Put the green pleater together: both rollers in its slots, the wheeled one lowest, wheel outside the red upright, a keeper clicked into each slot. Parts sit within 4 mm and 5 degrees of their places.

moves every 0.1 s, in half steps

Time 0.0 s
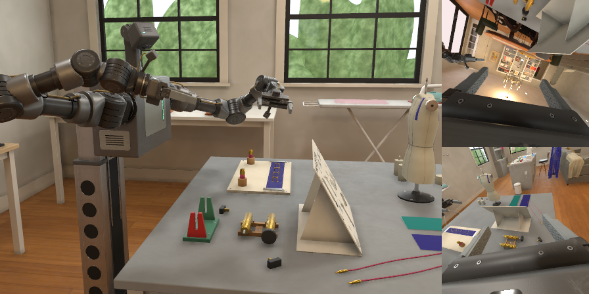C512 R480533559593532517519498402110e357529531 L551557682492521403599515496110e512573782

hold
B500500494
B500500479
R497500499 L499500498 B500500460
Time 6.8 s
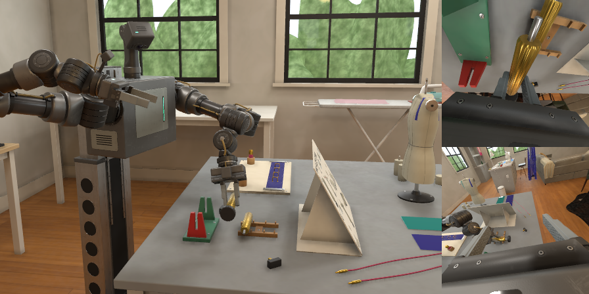C512 R454533545595532498498498400110e328528543 L505623590507589455598485486027e521567678

L387468514505500528500e501434482
L397478519504500520500e500438485
L411490519501502513500e497458486
L441506515e494488490
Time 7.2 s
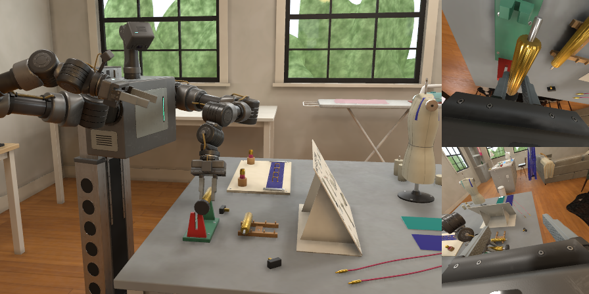C512 R454533545595532498498498400110e328529543 L485620593495590457599499486027e521556674

L471516508e497508497
L493514503
hold
hold
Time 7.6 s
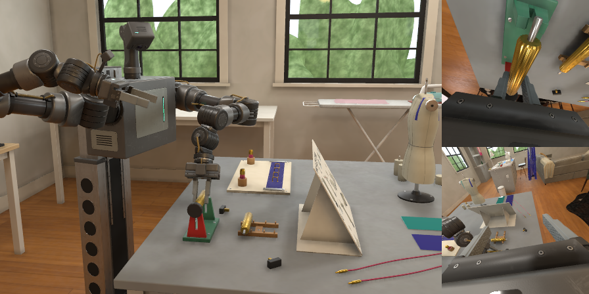C512 R454533545595532498498498400110e328529543 L482623594494590457599500485027e520558673

hold
hold
hold
L499508503498500501500
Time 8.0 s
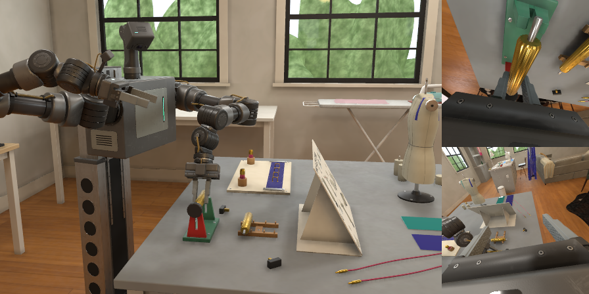C512 R454533545595532498498498400110e328529543 L481623594494590457599500485027e520558673

L499520503496500500500
L499528503
L500526500
L498532501
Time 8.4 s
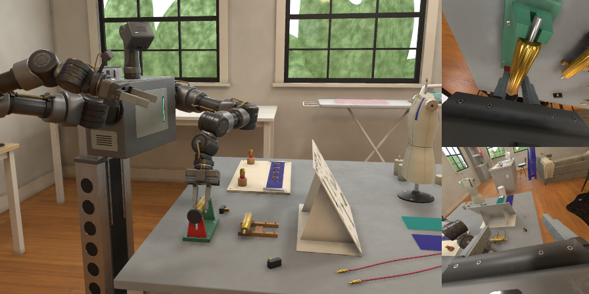C512 R454533545595532498498498400110e328529543 L481629594494589456599500485027e520562674

L499542503
L499548503
L501548502
L500538500
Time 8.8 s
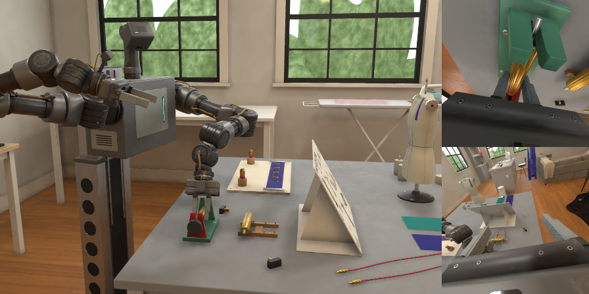C512 R454533545595532498498498400110e328529543 L481639594494589456599499485027e519569675

L501526502
L499510503
hold
hold
L501496502
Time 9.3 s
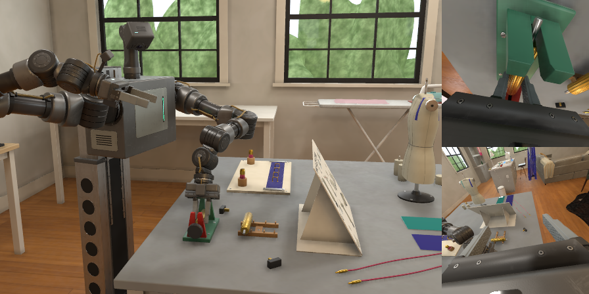C512 R454533545595532498498498400110e328529543 L481640594494589455599499485027e519570676

hold
hold
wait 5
L501496502500500500515
L500500500
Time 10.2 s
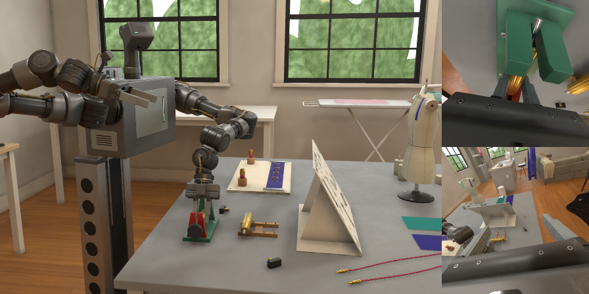C512 R454533545595532498498498400110e328529543 L481640594494589455599500485027e519571676

hold
L499500503
L499500503500500500504
L501488502
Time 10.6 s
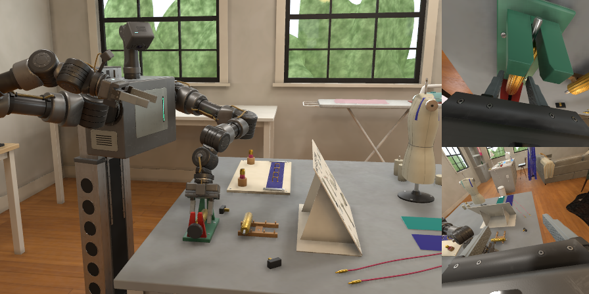C512 R454533545595532498498498400110e328529543 L481640594494589455599500485046e519570676

L500468500
L510440504496500495500
L528420510491502489500
L559424523485502478500
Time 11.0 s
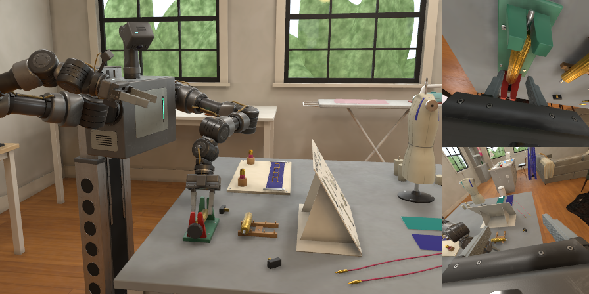C512 R454533545595532498498498400110e328529543 L483630595496588453599496485046e522564677

L590450534480502472500
L610484541477504466500
L619508542477504464500
L610526537481502469500
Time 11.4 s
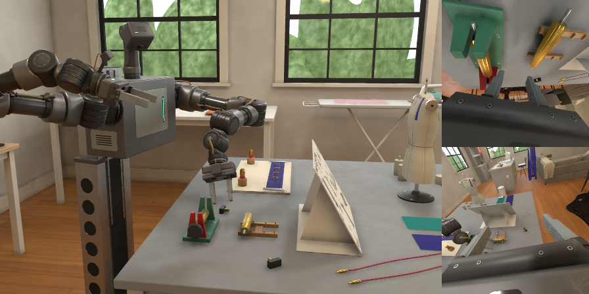C512 R454533545595532498498498400110e328529543 L503624602513579441595473485046e531562692

L597540531487500479500
L570544517494500490500
L540544503
L515532494
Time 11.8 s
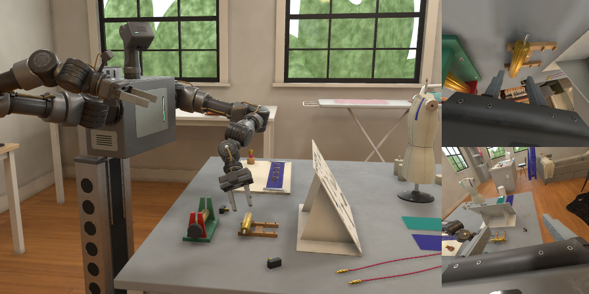C512 R454532545595532498498498400110e328529543 L517632606520574436592463486046e533570705

L502516495
hold
hold
hold
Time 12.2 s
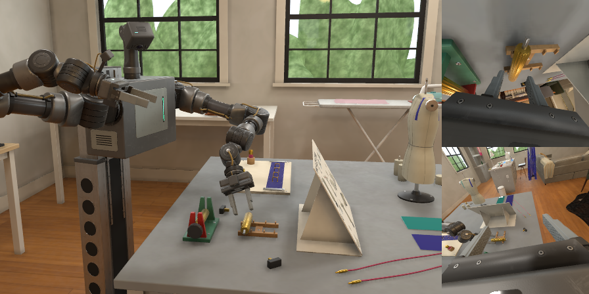C512 R454533545595532498498498400110e328529543 L518634605520574436592463486046e533571705

L502512490
L506524478
L509538468
L512540465
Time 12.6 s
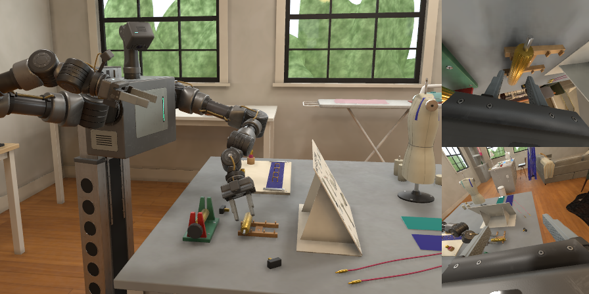C512 R454533545595532498498498400110e328529543 L519639601520574436592463486046e532574703

L509536470
L506524478
L502512490499500498500
hold
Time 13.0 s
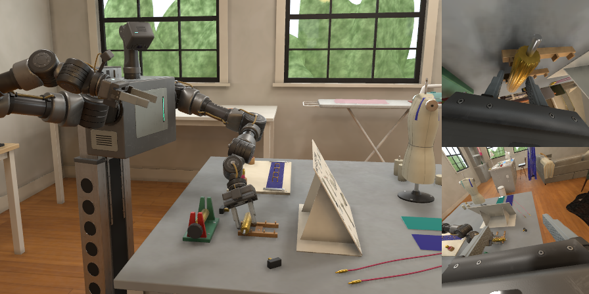C512 R454533545595532498498498400110e328529543 L520644597521574436592462486046e529577699

L500500500
hold
hold
L500500500500500500470
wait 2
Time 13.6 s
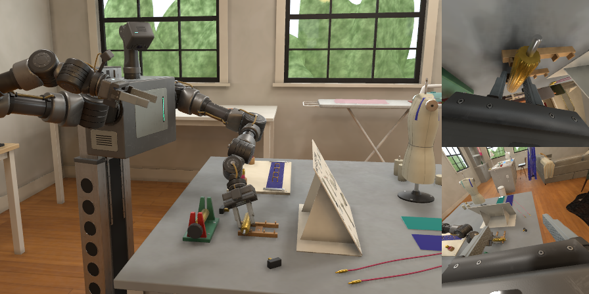C512 R454533545595532498498498400110e328529543 L520644597521574436592462486029e529577699

hold
hold
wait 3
L498476501
L494452500501500502500
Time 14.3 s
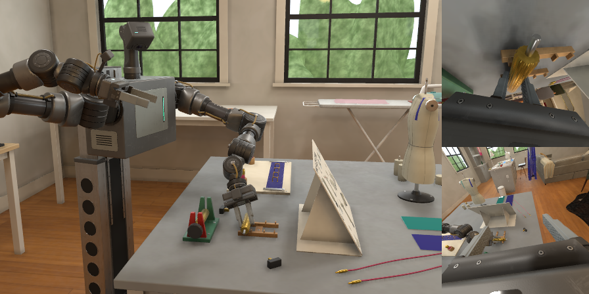C512 R454533545595532498498498400110e328529543 L520644597521574436592462486027e529577699

L473422498500500506500
L447408498500500511500
L419410497500500515500
L403424495502500514500
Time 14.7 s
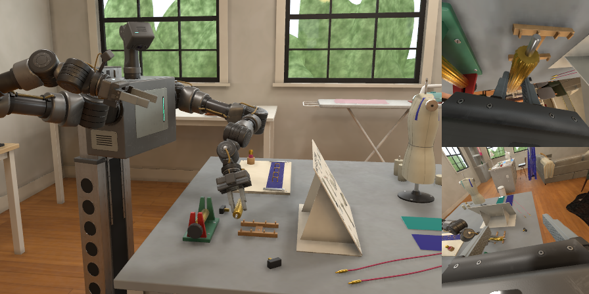C512 R454533545595532498498498400110e328529543 L512629597516576437594468486027e531569696

L391440493502502516500
L387452494502502516500
L392466495502500514500
L402480497502500510500
